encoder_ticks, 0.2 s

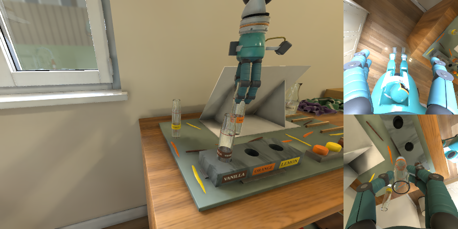R joints 25 126 -34 122 -66 61 74, 294 -462 205, 0 -1 -100, -56 83 -1, 26, tips 0 -23 145, 12 20 147, -12 20 147. L joints 122 32 -67 71 -69 107 -19, 440 -21 428, 1 0 -100, 0 -100 0, 126, tips 0 75 145, 12 -74 147, -12 -74 147. Torso joints 479. Base. Head -46 21. Camera 173 -66 292, 65 -67 -36, -72 -70 0
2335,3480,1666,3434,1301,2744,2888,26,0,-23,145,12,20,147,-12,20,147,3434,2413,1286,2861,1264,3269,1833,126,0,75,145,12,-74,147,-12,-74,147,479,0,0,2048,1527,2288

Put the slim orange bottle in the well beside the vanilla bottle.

2378,3559,1548,3515,1320,2649,2851,11,0,-6,140,12,6,142,-12,8,143,3438,2414,1287,2863,1264,3271,1835,126,0,75,145,12,-74,147,-12,-74,147,478,0,0,2048,1529,2287
